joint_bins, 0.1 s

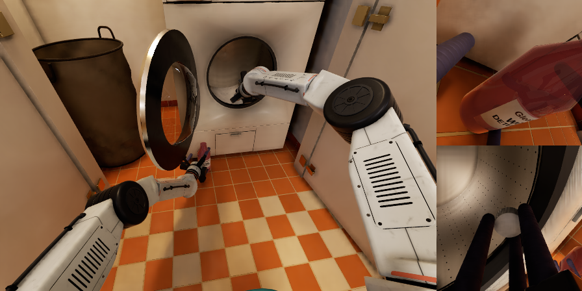R joints 113 18 37 50 -54 -28 -119, 979 -247 376, 78 6 -62, -24 -88 -40, 38. L joints 80 -8 23 42 -33 43 38, 897 -50 76, 90 -38 -19, -4 -53 85, 116. Torso joints 30. Camera 138 -14 798, 75 -12 -65, -16 -99 0

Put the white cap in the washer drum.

119 122 127 112 128 129 130 71 128 128 128 128 128 128 128 255 128
